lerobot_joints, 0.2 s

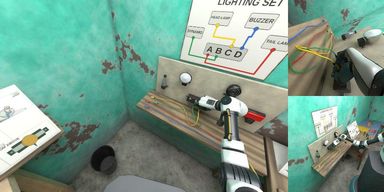R joints 37 16 77 52 -71 -76, 649 -246 84, 49 1 -87, 37 90 21, 1, tips 18 35 107, 19 57 108, 7 45 63, -10 43 56, -22 41 51. Torso joints 342. Base. Head 13 41. Camera 91 16 649, 71 17 -68, 22 -98 -1
{"j1.pos": 36.7, "j2.pos": 15.7, "j3.pos": 77.3, "j4.pos": 52.2, "j5.pos": -71.4, "j6.pos": -76.5, "grip.pos": 1, "thumb_x.pos": 18.0, "thumb_y.pos": 34.5, "thumb_z.pos": 106.7, "index_x.pos": 19.1, "index_y.pos": 56.5, "index_z.pos": 107.9, "middle_x.pos": 6.5, "middle_y.pos": 44.8, "middle_z.pos": 62.6, "ring_x.pos": -10.0, "ring_y.pos": 43.3, "ring_z.pos": 56.0, "little_x.pos": -21.8, "little_y.pos": 41.5, "little_z.pos": 51.0, "t1.pos": 342.4, "forward.pos": 0.0, "left.pos": 0.0, "turn_left.pos": 0.0, "pan.pos": 12.5, "tilt.pos": 40.9}

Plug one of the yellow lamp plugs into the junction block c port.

{"j1.pos": 38.6, "j2.pos": 16.0, "j3.pos": 74.5, "j4.pos": 52.6, "j5.pos": -70.9, "j6.pos": -77.8, "grip.pos": 0, "thumb_x.pos": 19.4, "thumb_y.pos": 56.3, "thumb_z.pos": 93.0, "index_x.pos": 22.8, "index_y.pos": 36.6, "index_z.pos": 93.9, "middle_x.pos": 6.5, "middle_y.pos": 44.8, "middle_z.pos": 62.4, "ring_x.pos": -10.1, "ring_y.pos": 43.5, "ring_z.pos": 55.9, "little_x.pos": -21.1, "little_y.pos": 40.6, "little_z.pos": 51.8, "t1.pos": 342.5, "forward.pos": 0.0, "left.pos": 0.0, "turn_left.pos": 0.0, "pan.pos": 12.5, "tilt.pos": 41.0}
